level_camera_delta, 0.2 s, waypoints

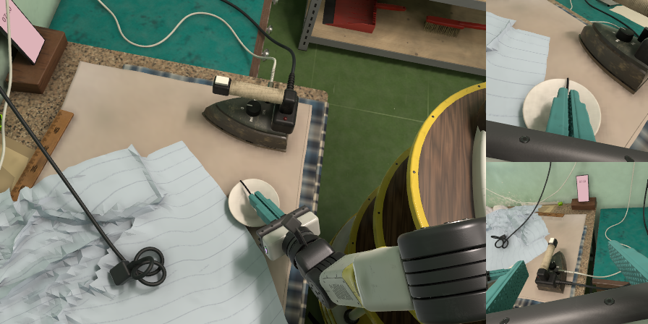R 328 630 782, -83 54 -16, -18 2 98, 110. L 117 1004 421, -44 50 75, 86 0 51, 2. Camera 1052, 8 89 45, 100 -9 0

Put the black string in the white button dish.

R500500500500500500500 L500500500500500500519
